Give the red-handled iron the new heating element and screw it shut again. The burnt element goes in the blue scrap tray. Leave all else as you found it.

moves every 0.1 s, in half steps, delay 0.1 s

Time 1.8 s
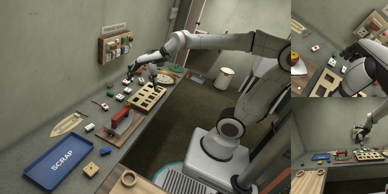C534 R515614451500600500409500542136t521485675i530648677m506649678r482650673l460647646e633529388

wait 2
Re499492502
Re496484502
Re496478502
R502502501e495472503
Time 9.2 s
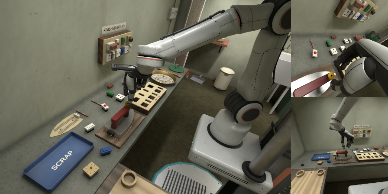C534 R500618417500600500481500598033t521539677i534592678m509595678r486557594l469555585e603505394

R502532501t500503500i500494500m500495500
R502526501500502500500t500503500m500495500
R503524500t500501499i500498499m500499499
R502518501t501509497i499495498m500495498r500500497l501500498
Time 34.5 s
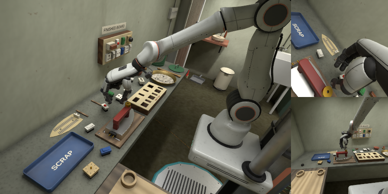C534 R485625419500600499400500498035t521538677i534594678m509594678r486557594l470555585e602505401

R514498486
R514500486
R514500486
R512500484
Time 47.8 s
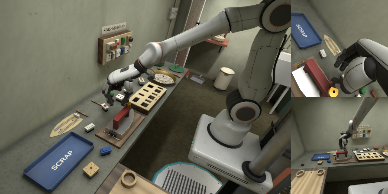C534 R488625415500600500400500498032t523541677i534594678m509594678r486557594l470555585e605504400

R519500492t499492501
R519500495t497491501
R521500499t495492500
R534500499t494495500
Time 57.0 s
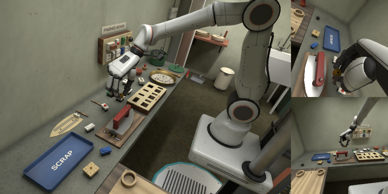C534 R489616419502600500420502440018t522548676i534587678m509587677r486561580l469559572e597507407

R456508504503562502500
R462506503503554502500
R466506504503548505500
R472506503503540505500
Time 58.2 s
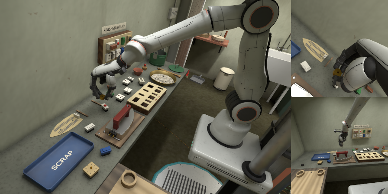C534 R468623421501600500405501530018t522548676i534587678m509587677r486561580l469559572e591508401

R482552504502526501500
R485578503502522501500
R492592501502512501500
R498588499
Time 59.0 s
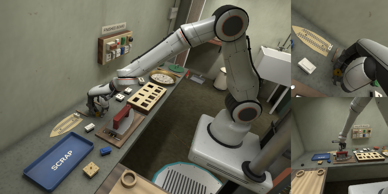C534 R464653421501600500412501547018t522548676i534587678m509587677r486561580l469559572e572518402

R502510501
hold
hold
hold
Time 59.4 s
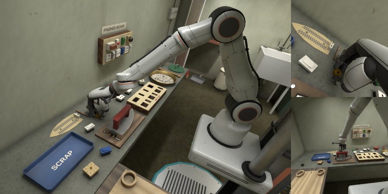C534 R464655421501600501412501547018t521547676i534587678m509587677r486561580l469559572e570519402

R502500501
R502502501
R502498501
hold
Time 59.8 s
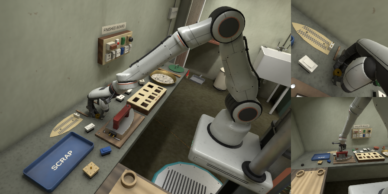C534 R464655421501600501412500547018t521547676i534586677m509586677r486561580l469559572e570519402

hold
Rt503516496
hold
R503498500
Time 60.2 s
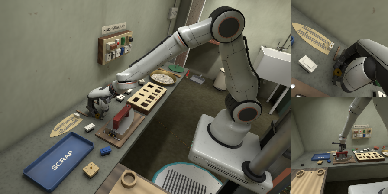C534 R464655421501600501412501547018t522547676i534586677m509586677r486561580l469559572e570519402

Rt502515496i498493498
Rt501507498i499497499m500497499
R504496501t500499500i501500500m500501500
Rt500499500i500501500
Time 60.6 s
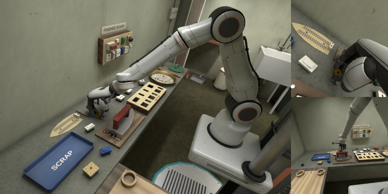C534 R464655421501600501412501547019t522547677i533587678m509587677r486561580l469559572e570519402

R502494501t500498500i500501500m500502500
R502482501t500498500i500502500m500502500
R503466500t500496500i500504500m500504500
R503444500t500490500i500510500m500509500r500500504l501498505
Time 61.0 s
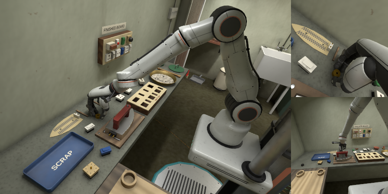C534 R464653422501600501412500547024t522544677i534589678m509589678r486561580l469559572e571518402

R503424500t500490500i500510500m500510500r500498505l500498505
R506408499r500497510l501497509
R514402496
R527406488r500500505l500500504
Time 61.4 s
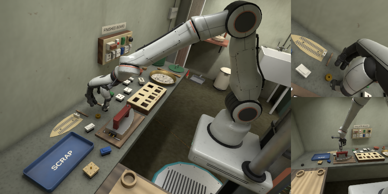C534 R465636421500600501412500547045t522534677i534600678m509600678r486558588l469556580e579513401

R545414479498496499500r500500503l501500503
R565432470498494499500r500500503
R580450464498494499500l501500502
R589466458498494499500l500500501
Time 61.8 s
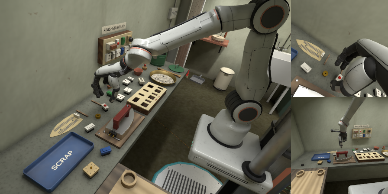C534 R475619416500600501410500544046t522533677i534600678m509600678r486558593l470555584e596506398

R590476457498494499500
R578500463498494499500r500499501
R561530472
R535546485500498497500
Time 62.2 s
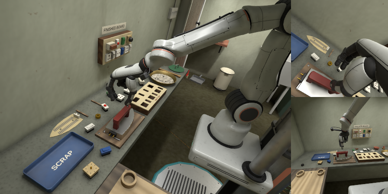C534 R492617408499600500409499541046t522533677i534600678m509600678r486557594l469555584e615503396

R515542494500498497500
R504528498
hold
hold
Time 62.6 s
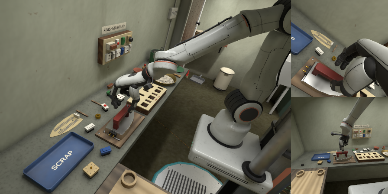C534 R496624407500600500408500540046t522533677i534600678m509600678r486557594l470555584e615503396

hold
R501510498t500501500
R501522496498500499500t500505500i500496500m500496500
R502528497
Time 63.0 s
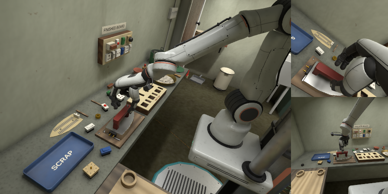C534 R496626406500600500408500540045t522534677i534600678m509600678r486557594l470555584e614503396

R503526500t500505500i500496500m500496500
R502522501t499504500i500496500m500496500
R502514501t499504500i500496500m500496500
R502506501t500504500i500496500m500496500
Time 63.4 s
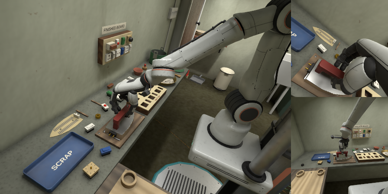C534 R496631406501600500408501540033t521540677i534594678m509594678r486557594l470555584e610503396

Rt500504500i500496500m500496500
Rt500504500i500496500m500496500
Rt500504500i499500500m500501500
R503500500t500504499i499498499m500498499
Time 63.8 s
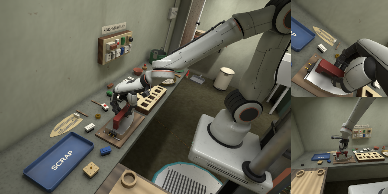C534 R496632406501600500408501540026t521544677i534591678m509591678r486557594l470555584e610503396

Rt501516495i498492498m500492497r500501497l501500497
Rt503526491i498486496m499486495r500500496l501501496
Rt503529489i498484495m499485494r500500496
Ri498484495m499485494r500500496l501501496
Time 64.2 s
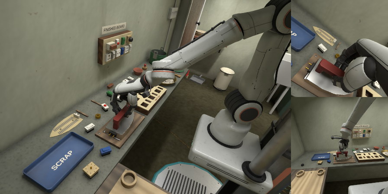C534 R496632406501600500408501540022t521547676i533590678m509590677r486557591l470556581e610503396

R502498501r500500496
R502494501t503528490r500500496l501501497
R502478501r500501496l500501497
R502456501
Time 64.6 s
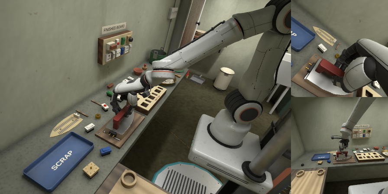C534 R496631406501600500408501540022t521547676i533590678m508590677r486557586l470557577e610503396

R502436501r499501496l500501497
R503426500
R503422500r499501497l500501497
R502424501
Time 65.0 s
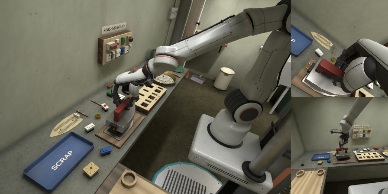C534 R496618406500600500408500540022t521547676i533590678m508590677r486558582l470558574e617503396

R502424501r500502498
R503424502
R509426515
R519436533r499502499
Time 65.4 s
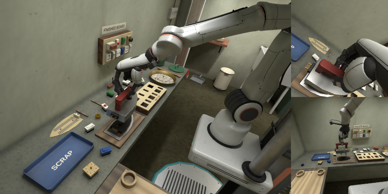C534 R496602406500600500408500540022t521547676i533590678m508590677r486560580l469559572e625503395

R533462562500502500500
R544490586
R551506599500502500500
R551512599
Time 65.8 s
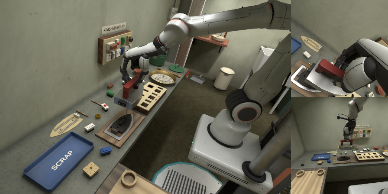C534 R503596421500600499409500541022t521547676i533590678m508590677r485561580l469559572e633504393

R550510598501504498500
R553512598
R553510598
R553512601503502500500
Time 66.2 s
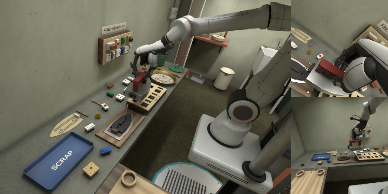C534 R515599445500600498409501542022t521547676i533590678m508590677r485561580l469559572e633504388

R551512599
R551512597502504497500
R551512597
R553512598
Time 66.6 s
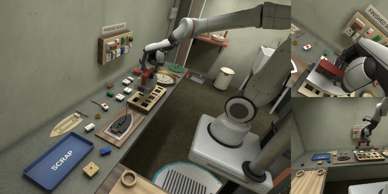C534 R524602464500600498410501544022t521547676i533590678m508590677r485561580l469559572e629503388

R551512599503502500500
R549514595501504498500
R549520593
R545530584
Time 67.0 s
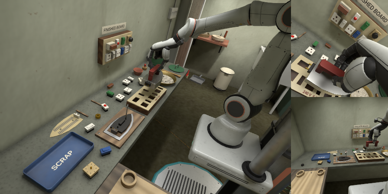C534 R535605486500600498411501546022t521547676i533590678m508590677r485561580l469559572e621503395

R535550566503502500500
R522568540
R511574519
R503564502
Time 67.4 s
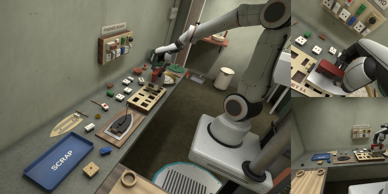C534 R541617499500600498411501546022t521547676i533590678m508590677r485561580l469559572e615504406

R500544497
R498526496
R498510496
hold
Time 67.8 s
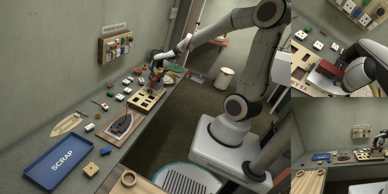C534 R541626499500600499412501547022t521546676i533589678m508590677r485561580l469559572e613505412

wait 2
Rt501521493i499489497m500489496
R501500498t500507498i500496499m500496499
Rt500499500i500501500m500501500l500500501
R501496498t500499500i500501500l500500501
R501480498t500499500i500502500m500502500l501500500
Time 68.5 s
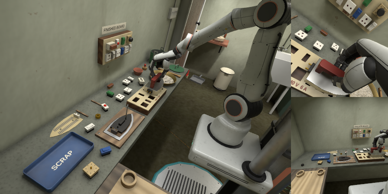C534 R541626499500600499412500547024t521545676i534590678m509590678r485561580l469559572e613505411

R501464498t500499500i500502500m500502500l501500500
R501454498t500493500i500506500m500506500r500499502l501499501
R501458498t500489500i500508500m500508500r500500505l500499502
R500474500m500506500r500499506l501497507
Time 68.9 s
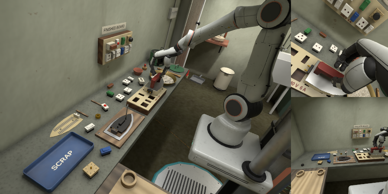C534 R541620498500600500411500547030t521542676i534594678m509594678r485561580l469559573e614504408

R500490500r500499504l501498505
Rr501496506
Rr501497505l501500502
Rr500499506l501500502
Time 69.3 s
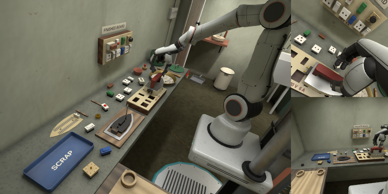C534 R541616499500600499411501547046t521533676i534600678m509600678r486559587l469556579e615504407

Rr500500503l500500502
Rr500500503l500500502
R500500497r500500502l500500502
Rl501500502
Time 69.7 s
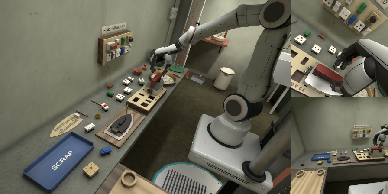C534 R541616499500600499411501546046t521533676i534600678m509600678r486557593l469556582e615504407

Rl501500502
Rl501500502
hold
Rt501499501i500503501m500499500
Rt500489502i498514503m499489495
Rt500472503i495531503m498473470
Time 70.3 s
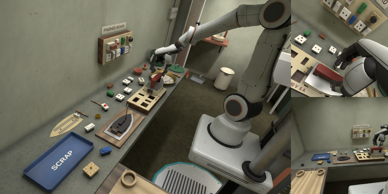C534 R541616498500600499411501546050t521530677i533605679m508597677r486557594l470556584e615504407

Rt500462500i490539499m500464444
Rt500464496i490532495m502477441
Rm502493466
Rm500498487
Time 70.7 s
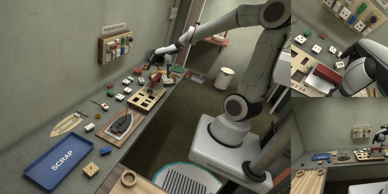C534 R541616498500600499411501547092t521490677i523645677m509562616r486557594l470556584e615504407

Rt501497499m500499493
hold
Rt500507501i499499500
R496498489501500498500t500513502i499493502
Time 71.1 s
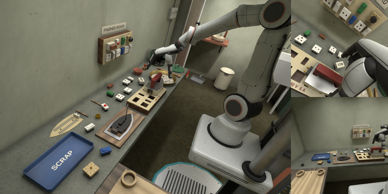C534 R541616498500600499411501546099t522485675i522648676m509562606r486557594l470556584e615504407

R489498478505500497500t500517501i500489501
R482496465508500496500t500513500i500486501
R476496453509500495500t500511500i500489500
R472496442512500494500t500512500i500489500
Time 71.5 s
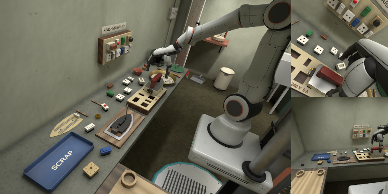C534 R538616493503600503412501547073t522504676i521633678m509562605r486557594l470556584e616503403

R467498433513500493500t500515500i500488500
R467498435513500493500t500513497i500489500
R469498440513500493500t500510494i500489500
R469498442511500493500t500509488i500488493
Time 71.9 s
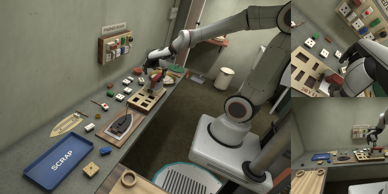C534 R532616480508599514412501547049t522520675i521620678m509562605r486557594l470556584e621503395

R469496442509500495500t501508484i500488487
R472498445509500495500t500503492i502488480
R471498444512500494500t501505490i502490485
R468500441512500494500t502509494i502491492
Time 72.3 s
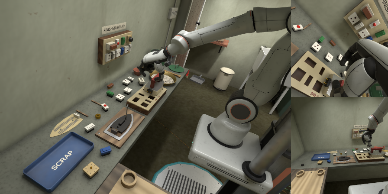C534 R526615468513597523412501547032t522529661i523602661m509562605r486557594l470556584e625503392

R466500437513500493500t502513494i500499502m500500499r500500499
R465498434513500493500t499498500i500498500m500501500r499500500
R464498433513498493500t499497500i500498499m500500501r499500500
R464498430513498493500t500497500i500500498m500500501r500500501
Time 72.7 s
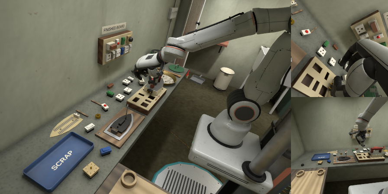C534 R519615454518593533412500547022t523536655i524597658m509562605r486557594l470556584e626503394

R464498430513500493500t501503499i500498499r501500500
R462500429515500491500t501506498i501495498m500500499r500500499
R462500432513500490500t501512497i502488496m500500496r500500496l500500497
R465500431512500492500t500501500i500499500m500501500r500500499l500499500
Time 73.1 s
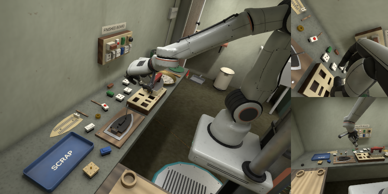C534 R511614439523587544411500546018t524539654i524593655m509562605r486557594l470556584e618503396

R464500430513500493500t500498501m500500501r500500501
R464500430515500491500
R464502430513498490500i500502501m500500501
R467508433513498490500
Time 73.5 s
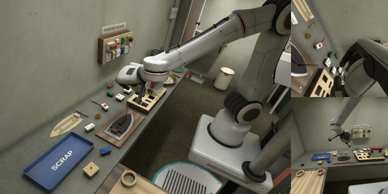C534 R502614422528579555411500546018t524539654i524594656m509562605r486557594l470555584e602505392

R470522441512500492500i500501500
R478544457509500495500
R486562476
R496574492
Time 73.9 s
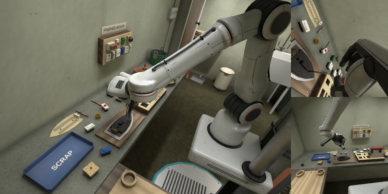C534 R497620413531573561411500546018t524539654i524595656m509562605r486557594l470555584e591508387

R502576501
R503574502
R502566501
R502556501
